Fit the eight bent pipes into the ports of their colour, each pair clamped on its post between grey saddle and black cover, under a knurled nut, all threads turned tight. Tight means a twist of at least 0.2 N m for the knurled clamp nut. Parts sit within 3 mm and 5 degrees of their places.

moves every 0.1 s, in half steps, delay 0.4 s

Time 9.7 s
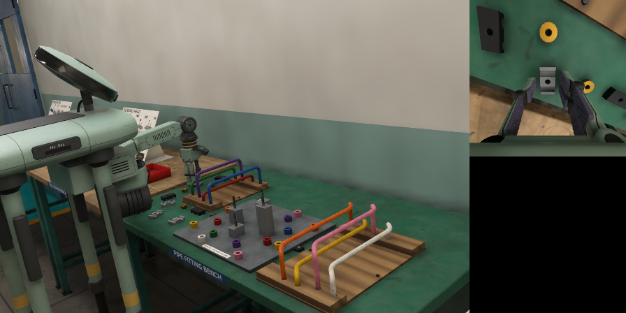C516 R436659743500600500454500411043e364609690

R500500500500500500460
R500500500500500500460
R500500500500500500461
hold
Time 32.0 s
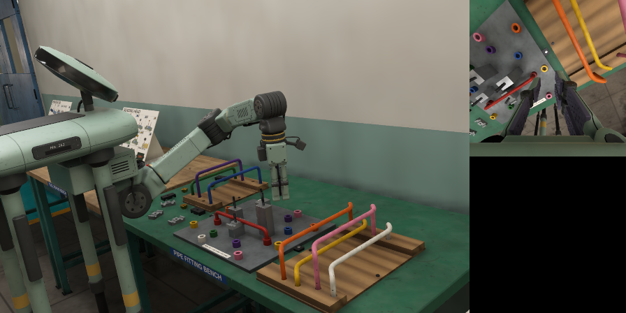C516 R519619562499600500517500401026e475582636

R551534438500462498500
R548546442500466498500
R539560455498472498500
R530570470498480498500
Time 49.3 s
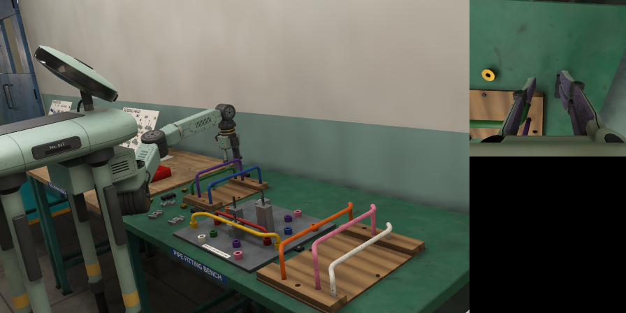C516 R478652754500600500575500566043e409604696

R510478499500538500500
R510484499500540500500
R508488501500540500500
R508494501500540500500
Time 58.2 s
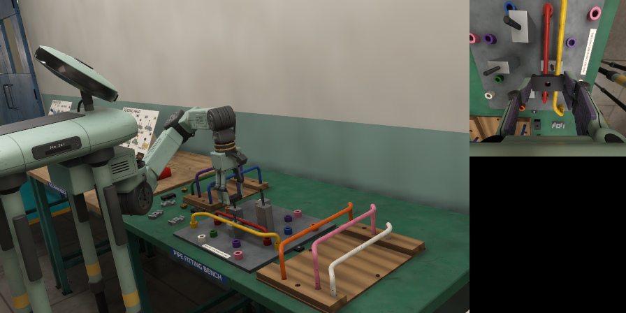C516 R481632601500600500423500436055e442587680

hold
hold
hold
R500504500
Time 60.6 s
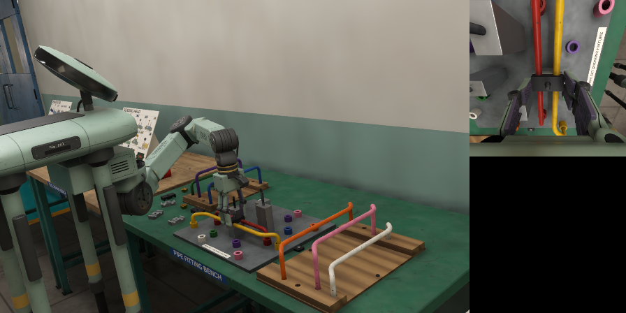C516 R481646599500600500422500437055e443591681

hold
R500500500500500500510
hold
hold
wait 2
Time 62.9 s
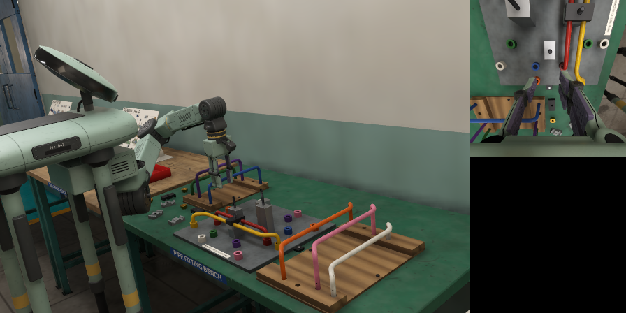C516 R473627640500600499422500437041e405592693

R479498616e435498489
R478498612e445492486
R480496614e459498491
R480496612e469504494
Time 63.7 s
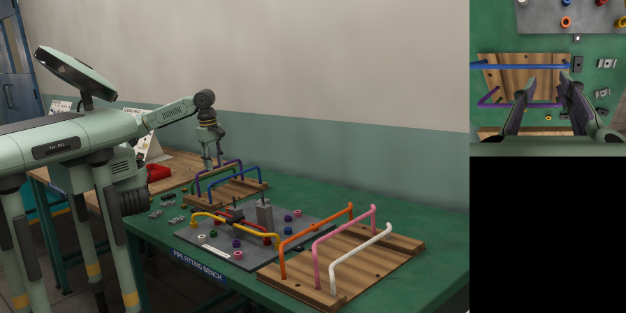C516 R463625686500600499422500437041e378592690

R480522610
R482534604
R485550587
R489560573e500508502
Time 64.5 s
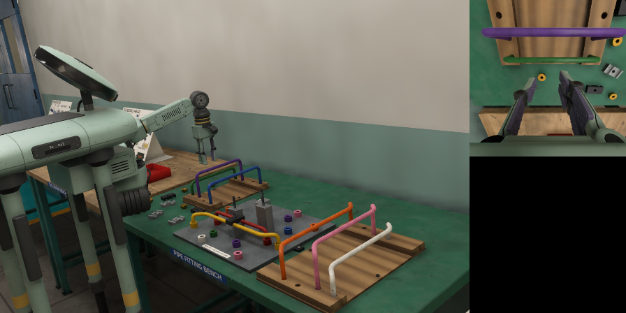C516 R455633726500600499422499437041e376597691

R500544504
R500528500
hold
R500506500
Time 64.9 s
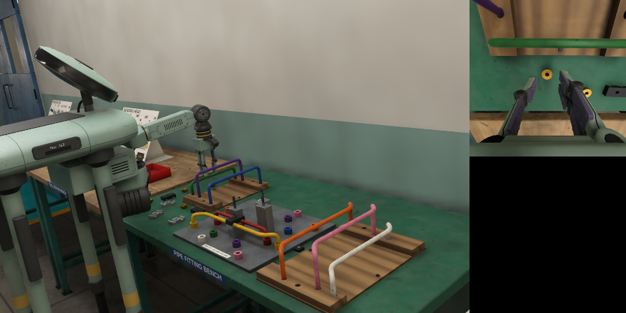C516 R453650734500600499423499437041e375602692

hold
hold
R502506500
R502516500
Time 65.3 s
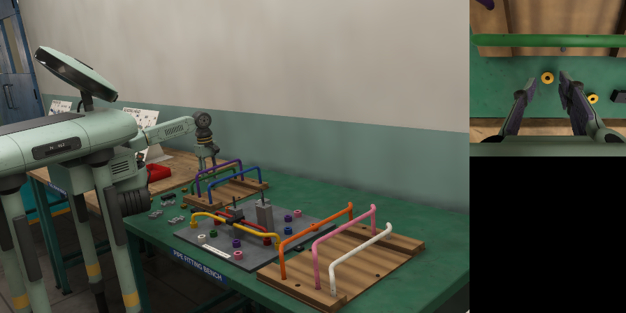C516 R453654734500600500422500437041e374604693

R500526500
R500530500
R500526498
R500518498
hold
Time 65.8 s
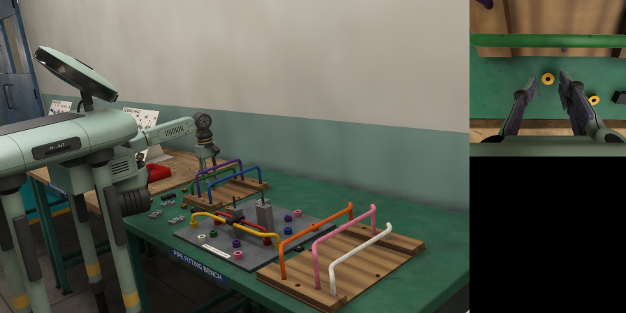C516 R454656734500600500422500437041e374605693

R500502502
R500500502500500500460
R500500500
hold
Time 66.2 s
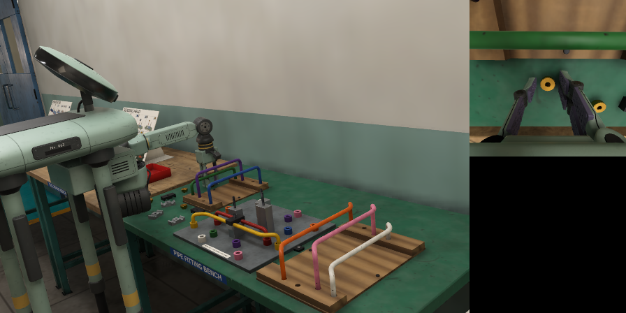C516 R454660734500600500422500437041e373607693

hold
hold
hold
hold
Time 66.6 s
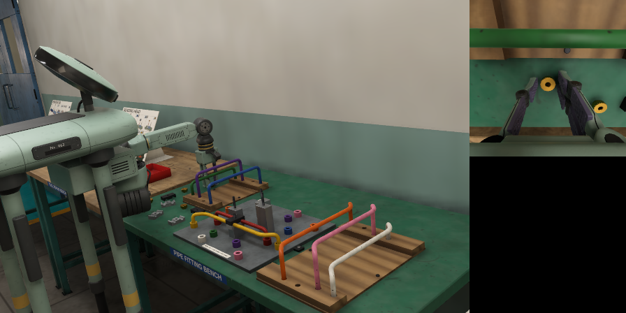C516 R454661734500600500422500437029e373607693

hold
hold
hold
R500488500
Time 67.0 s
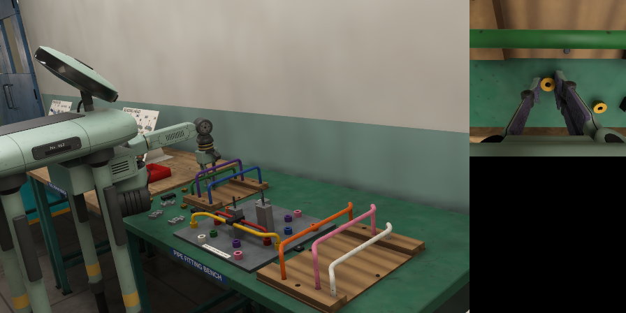C516 R454661734500600500422500437024e373607693

R500472500
R502446496
R501424492500498500500
R504408480500494500500
R506406467500488500500
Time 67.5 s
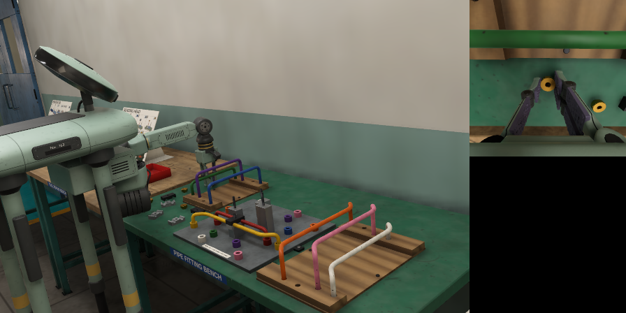C516 R454659734500600500422500437024e373607693

R509416453500484500500
R510428443500480500500
R513442429498476500500
R516454419498474500500
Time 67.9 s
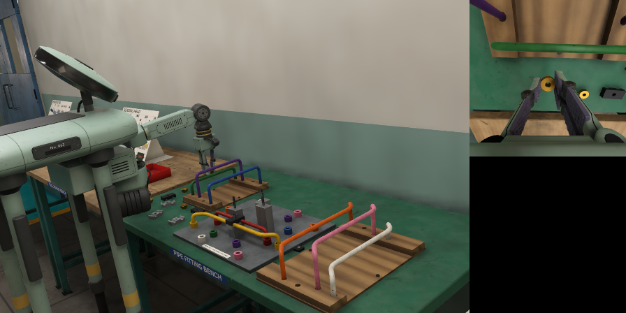C516 R454641730500600500425500434024e375597691

R519466406498470500500
R520476396498466500500
R520490392498464500500
R520498390498464500500e506490498
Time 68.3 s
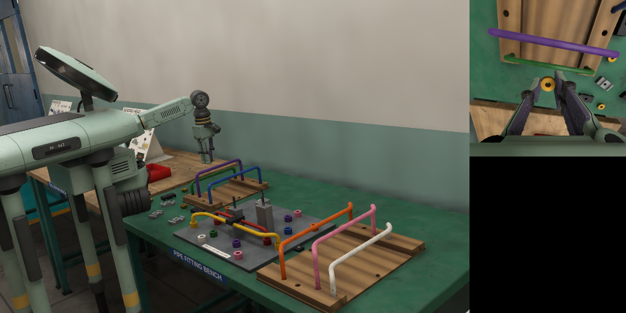C516 R457629719500600500435501424024e374591688

R522500390498462500500e512500505
R522502388498462500500e523508512
R520502390498464500500e527500508
R522502386498464500500e537502511
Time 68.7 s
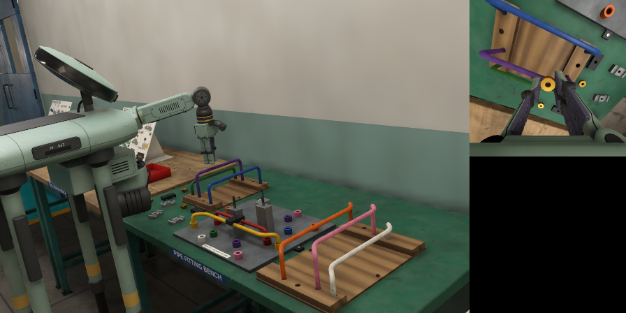C516 R461625697500600501455501410024e373583684

R522502388498462500500e547504513
R522502390498462500500e555506514
R522502388498462500500e565504513
R522502388498464500500e575500510
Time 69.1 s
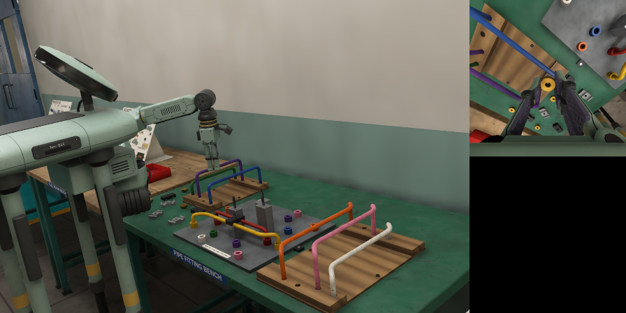C516 R466625674500600501481501402024e377583686

R522502388498464500500e581494504
R522502388500462500500e590498501
R522502388500462498500e600504496
R522506386498462498500e607502488
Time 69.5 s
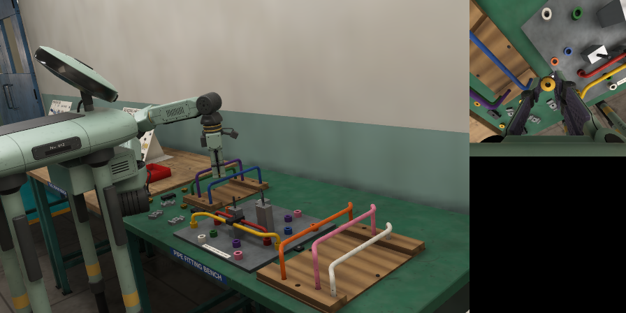C516 R470626652500600500507500400024e388583688

R522508390498462500500e611504482
R522512390498462500500e622516475
R520520398498466500500e614520469
R517528408498470498500e604522466
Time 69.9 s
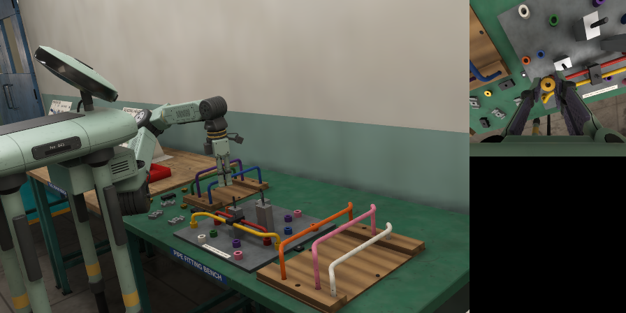C516 R475626629500600501533501406024e407582688

R511534433500478498500e570516475
R507538457498486500500
R505534482498492500500
R504524494
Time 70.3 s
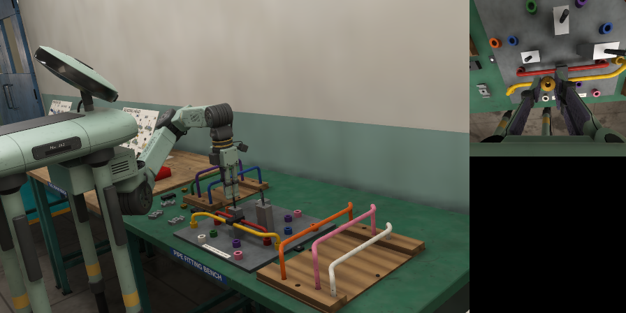C516 R480630607499600500556501417024e431584684

hold
R500504502
hold
hold
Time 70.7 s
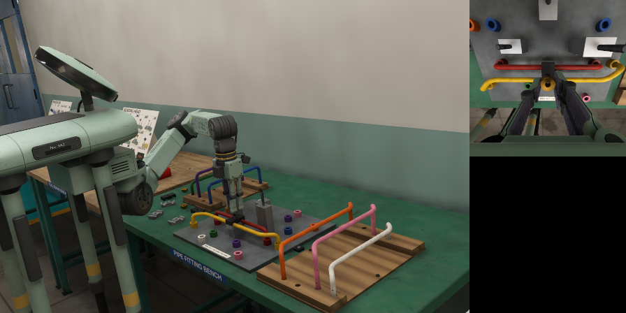C516 R481637599500600500563500422024e442586680

hold
R500504500
R500508502
R500512502
R500512500
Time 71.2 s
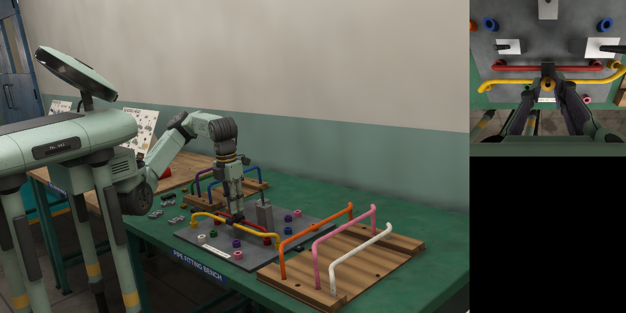C516 R481638599500600500563500422024e441587680

R500512500
R500512500
R500512500
R500510500
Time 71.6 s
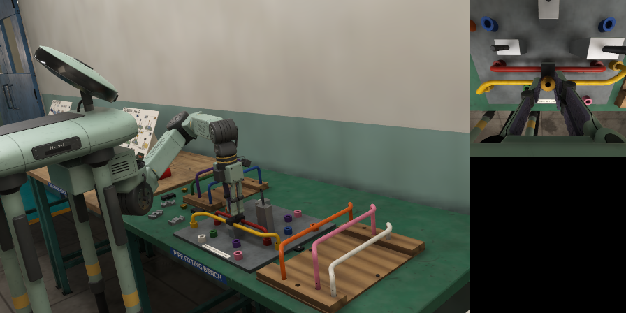C516 R481639599500600500563500422024e441587680

R500500500500500500500
R500500502500500500500
hold
hold
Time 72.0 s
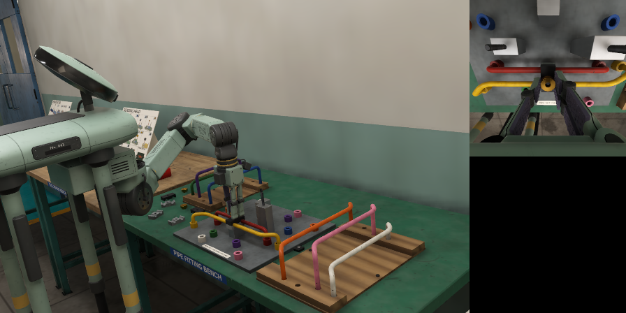C516 R481642599500600499563500422024e442588680

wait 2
R500500502502516498506
R500502502502538498500
R500502502500572500500
R500502502500598500500
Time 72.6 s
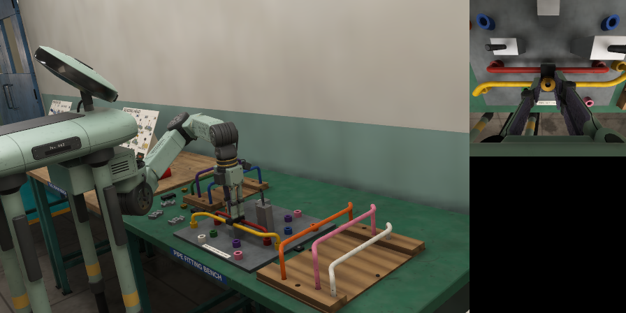C516 R481642599500600499563500422024e442588680

R500502502500614500500
R500502502500616500500e518534501
R500502502500616500500e504508500
R500502502500618500500e502506500
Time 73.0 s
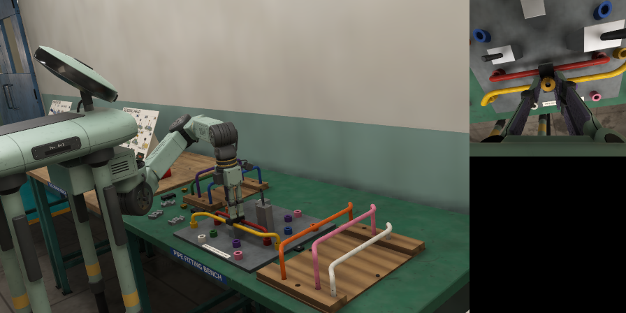C516 R481642599500600500541500409024e444592681

R500502502500618500500e500502500
R500502502500620500500e502506500
R500502502500616500500e500502500
R500502502502618500500e496492500
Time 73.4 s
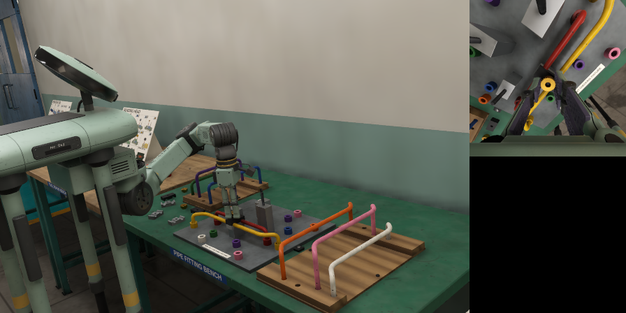C516 R481642599500600500463500407024e447598681

R500502502502618500500e498494500
R500502502500618500500e500502500
R500500502500618500500e498498500
R500500502500618500500e502504500
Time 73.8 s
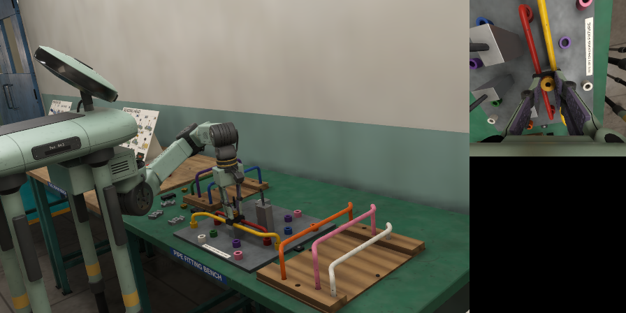C516 R481642599500600499407500464024e448599681

R500500502502618500500e500500502
R500500502502618500500e502504502
R500500502502616500500e500500502
R500500504500616500500e494492500
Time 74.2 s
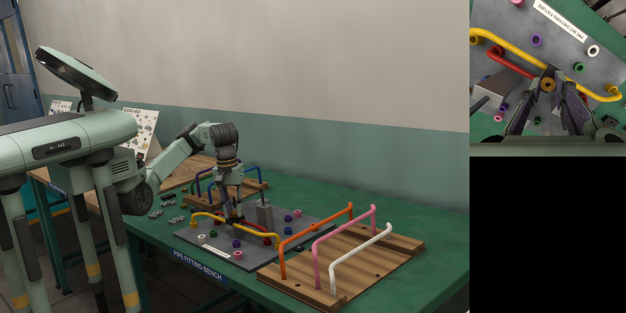C516 R481642599500600499410500544024e447599681

R500500504500618500500e496494500
R500500502502616498500e498498502
R500500502502616498500
R500500502502610500500e520538500
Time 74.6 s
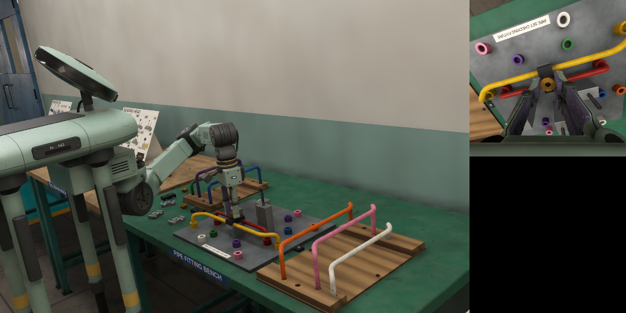C516 R481642599500600500482500598024e448599681

R500500504502570500500
R500500502500528500500
hold
hold
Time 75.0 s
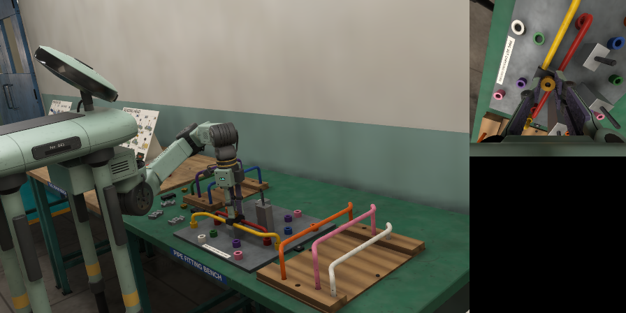C516 R481642599500600500551500586024e448600681

R500500502502484500510
R500500502502462500500
R500500502500428500500
R500500502500400500500
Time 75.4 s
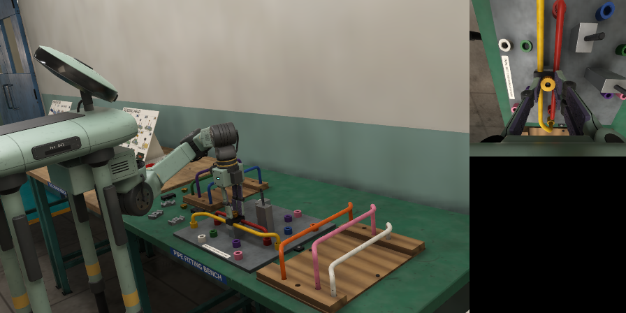C516 R481642599500600499576501565024e451605681

R500500500500390500500e466438499
R500500500500386500500
R500498500500384500500e480466498
R500498500500386500500e490482499
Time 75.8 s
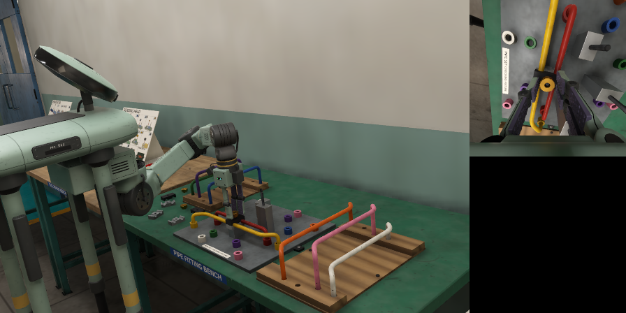C516 R481642599500600500556500583034e449601681

R500500500500384500500e498496500
R500500500500386500500e502506502
R500500500500386500500e500504502
R500500500500386500500e498498500
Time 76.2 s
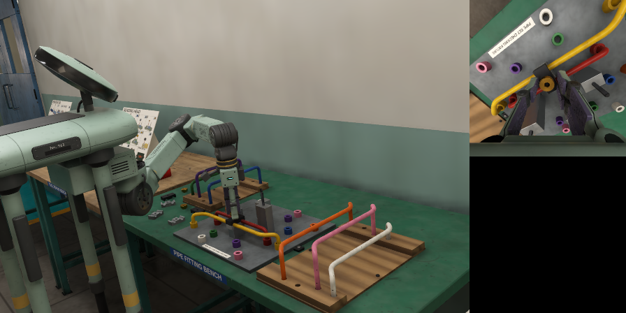C516 R481642600500600500479500598034e443590681

R500500500500384500500e502506502
R500500500500386498500e500502502
R500500500500384500500e500498500
R500500500500384500500e502502500
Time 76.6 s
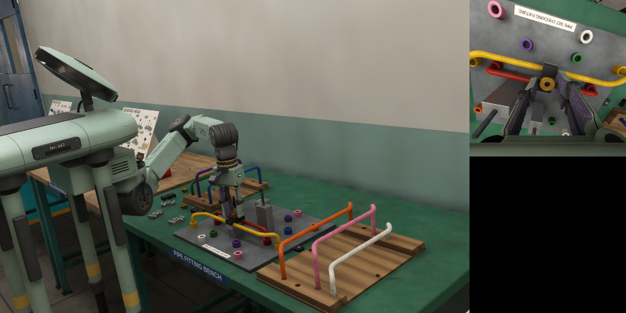C516 R481642599500600500415500552034e443590681

R500500500500386500500e500500500
R500500500500386500500e498498500
R500500500500384500500e502506502
R500500500500384500500e500502500
